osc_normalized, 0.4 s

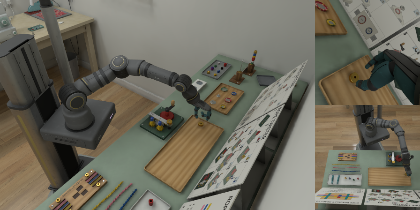R 658 117 60, 0 0 -100, 100 -8 0, 23, tips 12 15 105, 13 64 106, 5 36 62. Base. Camera 629 -724 826, -17 74 -65, 97 23 0

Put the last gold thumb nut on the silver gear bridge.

[-0.003, 0.011, -0.105, 0.000, 0.000, 0.000, 0.43, 0.000, 0.000, 0.000, 0.000, 0.000, 0.000, 0.000, 0.000, 0.000, 0.000, 0.000, 0.000]
